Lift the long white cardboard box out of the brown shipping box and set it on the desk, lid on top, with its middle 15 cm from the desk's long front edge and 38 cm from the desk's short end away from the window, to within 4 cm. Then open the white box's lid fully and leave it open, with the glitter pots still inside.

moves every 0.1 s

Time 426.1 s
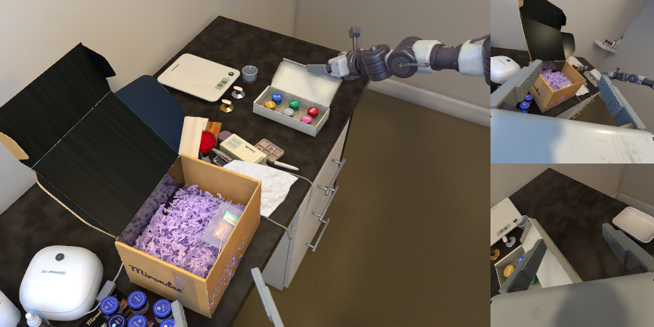C549 R559699521458553573587501550104e634632432 L492641313469507595592479532104e531654187

hold
hold
R500497498
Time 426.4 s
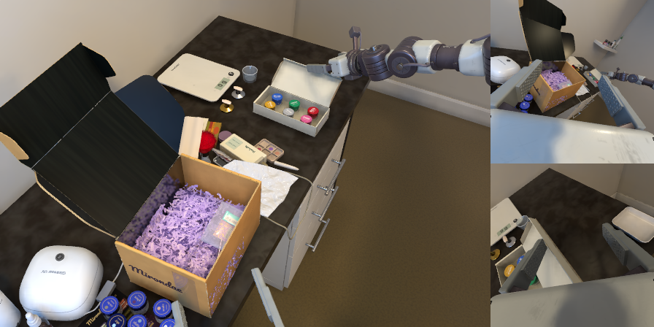C549 R559699521458553573587500550104e634632432 L492641313469507595592479532104e531654187

R500484492
R501471484
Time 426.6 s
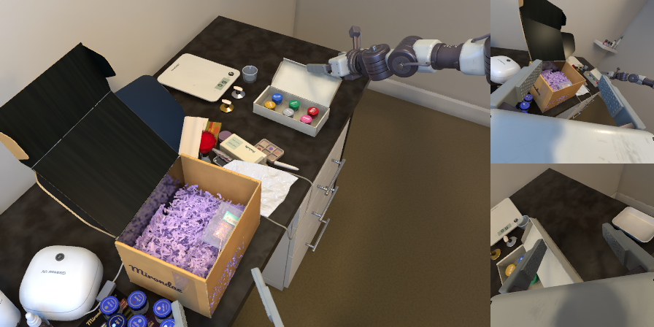C549 R559697520458553573587500550104e636631432 L492641314469507595592479532104e531654187

R507464478498500499500
R514465474496500498500
